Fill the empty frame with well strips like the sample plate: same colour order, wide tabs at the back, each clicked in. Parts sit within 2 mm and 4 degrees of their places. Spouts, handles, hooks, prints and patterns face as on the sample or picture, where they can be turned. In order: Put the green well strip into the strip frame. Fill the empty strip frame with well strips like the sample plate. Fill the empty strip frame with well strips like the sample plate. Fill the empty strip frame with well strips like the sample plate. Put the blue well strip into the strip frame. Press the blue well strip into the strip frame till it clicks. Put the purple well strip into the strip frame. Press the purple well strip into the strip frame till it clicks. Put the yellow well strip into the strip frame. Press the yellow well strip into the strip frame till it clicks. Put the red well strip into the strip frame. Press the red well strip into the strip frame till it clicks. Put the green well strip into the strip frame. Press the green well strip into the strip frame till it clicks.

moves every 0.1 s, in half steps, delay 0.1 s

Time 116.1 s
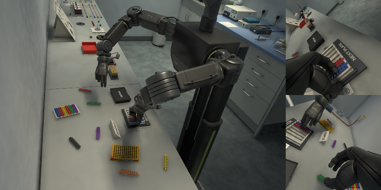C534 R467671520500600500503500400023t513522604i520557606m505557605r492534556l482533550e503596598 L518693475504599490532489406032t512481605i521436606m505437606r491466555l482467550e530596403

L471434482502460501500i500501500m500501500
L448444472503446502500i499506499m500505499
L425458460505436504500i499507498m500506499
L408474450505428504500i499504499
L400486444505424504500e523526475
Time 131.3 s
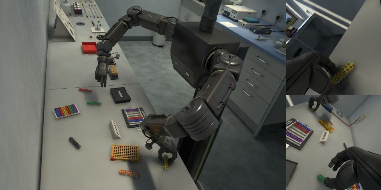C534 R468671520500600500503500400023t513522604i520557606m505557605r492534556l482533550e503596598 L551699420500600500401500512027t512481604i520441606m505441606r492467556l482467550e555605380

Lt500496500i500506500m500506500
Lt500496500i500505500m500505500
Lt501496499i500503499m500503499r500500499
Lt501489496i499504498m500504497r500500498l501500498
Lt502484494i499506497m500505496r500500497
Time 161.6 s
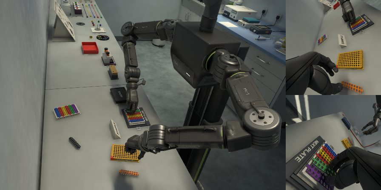C534 R509694496486598489527493404014t513526604i519553605m505553605r492536547l482535543e498617587 L515671400500600500567500425024t512479604i520443605m505442605r492466556l482467550e595597368

Rt500499500i500503500m500503500
Rt500498500i500503500m500503500
hold
Rt500497500r500500502l500498502
Rr500499503l500499502
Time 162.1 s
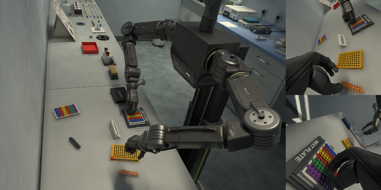C534 R509694496486598489527493404020t513524604i519556605m505557605r492536547l482535543e498617587 L515671399500600500567500425024t512479604i520443605m505442605r492466556l482467550e595597368

Rt500498500r500498506l501498505
Rl500499502
Ri501501500r500500503l501498503
Rr500500502l500499502
hold
Rr500500502
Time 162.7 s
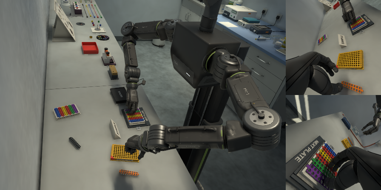C534 R509694496486598489527493404023t512522604i520557605m505557605r492534555l482532549e498617587 L515671399500600500567500425024t512479604i520443605m505442605r492466556l482467550e595597368

Rl500500501
R502498501501500498500
R502494504504500498500
R502490507509498494500l500501501
R505490514520498490500e472470477
R506490519531496485500
R507494520533496485500
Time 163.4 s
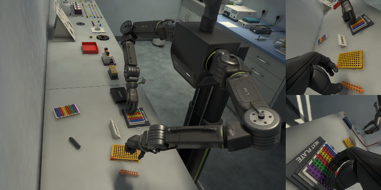C534 R510693497490599496527499404023t512522604i520557605m505557605r492534555l482533550e494613584 L515671400500600500567500425024t512479604i520443605m505442605r492466556l482467550e595598368

R507500518529496487500
R506506512
R502510507
R502514504
R502518501
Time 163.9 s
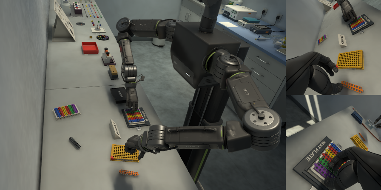C534 R510693501497599512530512405023t512522604i520557605m505557605r492534555l482533550e491610580 L515671399500600500567500425024t512479604i520443605m505442605r492466556l482467550e595598368

R502520501
R500522503m500501501
hold
R498520509503500500500i500505502m500504502
Ri500506502m501505502
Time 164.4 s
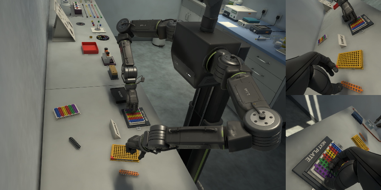C534 R511694500497599510530511405019t512522604i520553603m505554604r492534555l482533550e491611579 L515671399500600500567500425024t512479604i520443605m505442605r492466556l482467550e595598368

Ri500507503m501506503
Ri501508503m501507503
Ri501509503
R497502508t500494500i501516503m501514503
R497474508t500489500i501524502m501522502
R497444510t500486500i500530500m501528501
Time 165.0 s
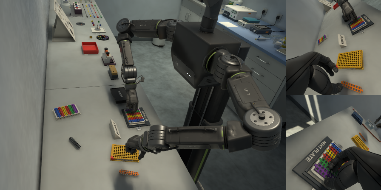C534 R511694500498599511530511405025t512519604i520556605m505558605r492534555l482533550e491610580 L515671399500600500567500425024t512479604i520443605m505442605r492466556l482467550e595598368

R498418516i500521498m500519499
R499410532i500501499m499502499
R498416553i500492500m499493499
R497432562i500491501
R496450559i500495500m500495500
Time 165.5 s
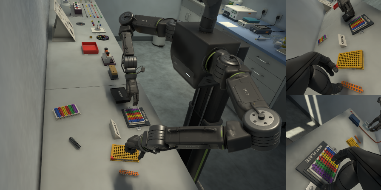C534 R510678507497599512530512405056t512507604i520575605m505575605r492534555l482533550e497600592 L515671399500600500567500425024t512479604i520443605m505442605r492466556l482467550e596598368

R495468544
R498484523
hold
hold
hold
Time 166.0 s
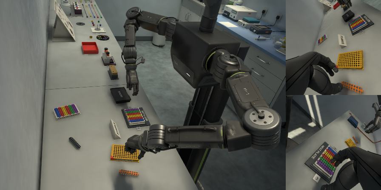C534 R509672513497599512530512405053t512507604i520572605m505572605r492534555l482533550e503598598 L515671400500600500567500425024t512479604i520443605m505442605r492466556l482467550e595598368

hold
hold
hold
hold
hold
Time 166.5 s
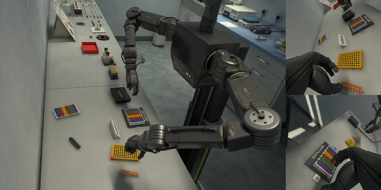C534 R509672513497599512530512405053t512507604i520572605m505572605r492534555l482533550e503598598 L515671400500600500567500425024t512479604i520443605m505442605r492466556l482467550e595598368

hold
hold
hold
hold
hold
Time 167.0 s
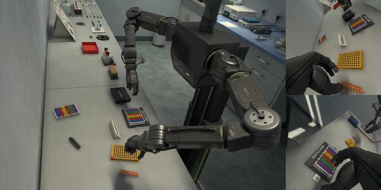C534 R509672513497599512530512405053t512507604i520572605m505572605r492534555l482533550e503598598 L515671400500600500567500425024t512479604i520443605m505442605r492466556l482467550e595598368

done
